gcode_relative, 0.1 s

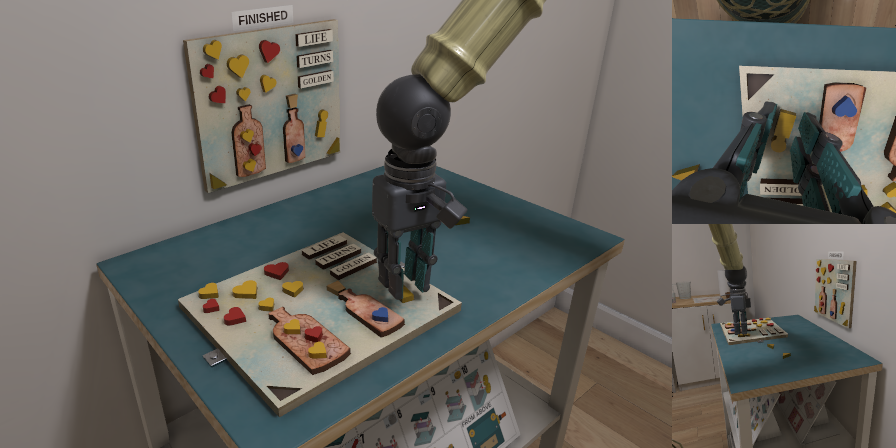R 549 65 48, 1 0 -100, 37 93 0, 28. Base. Camera 157 582 477, 63 -62 -47, -71 -70 -2

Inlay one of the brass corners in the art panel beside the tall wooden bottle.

G91 G1 X5.7 Y-9.7 Z3.8 A0.0 B0.0 C-3.7 S41.4
